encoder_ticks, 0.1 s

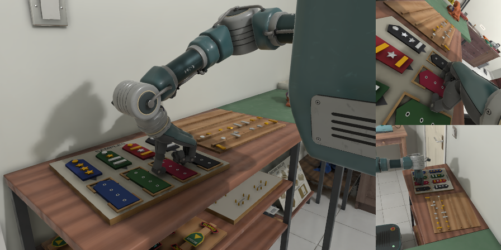R joints 91 6 -114 97 -93 104 1, 443 4 864, 3 0 -100, 1 -100 0, 31, tips 16 15 108, 16 79 109, 6 44 73, -10 39 64, -22 39 58. Torso joints 686. Base. Camera -37 399 1175, 70 -65 -30, -68 -73 -1
3088,2118,756,3148,990,3230,2058,31,16,15,108,16,79,109,6,44,73,-10,39,64,-22,39,58,686,0,0,2048

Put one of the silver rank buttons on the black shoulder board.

3093,2119,760,3151,995,3233,2058,31,16,16,108,16,79,109,6,43,74,-10,40,65,-21,39,59,686,0,0,2048
